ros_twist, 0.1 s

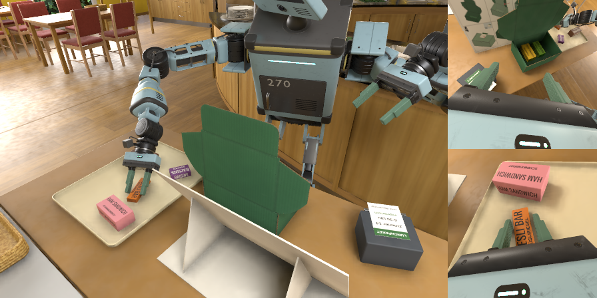R 696 -372 803, 76 13 -64, 16 -99 0, 42. L 497 263 1090, 48 -60 -64, -78 -62 0, 91. Base. Camera 1250 176 1419, -77 -33 -54, -37 93 -3

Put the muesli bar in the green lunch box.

right_twist: {linear: {x: 0.000, y: 0.000, z: 0.000}, angular: {x: 0.00, y: 0.00, z: 0.00}}
right_gripper: {position: 0.039}
left_twist: {linear: {x: 0.000, y: 0.000, z: 0.000}, angular: {x: 0.00, y: 0.00, z: 0.00}}
left_gripper: {position: 0.091}
cmd_vel: {linear: {x: 0.000, y: 0.000}, angular: {z: 0.00}}
